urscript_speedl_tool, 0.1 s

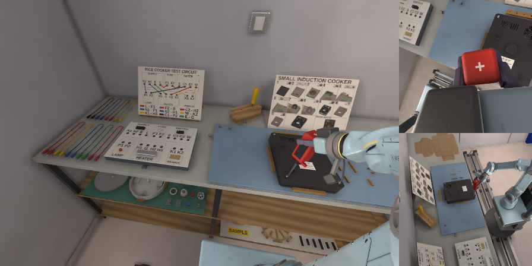R 323 341 341, -27 61 74, 94 0 34, 41. Base. Camera 598, 0 67 74, 100 0 0

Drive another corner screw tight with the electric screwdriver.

speedl(in_tool([0.000, 0.000, 0.000, 0.00, 0.00, 0.00]), a=5)
rq_move(142)
set_base([0.000, 0.000, 0.00])
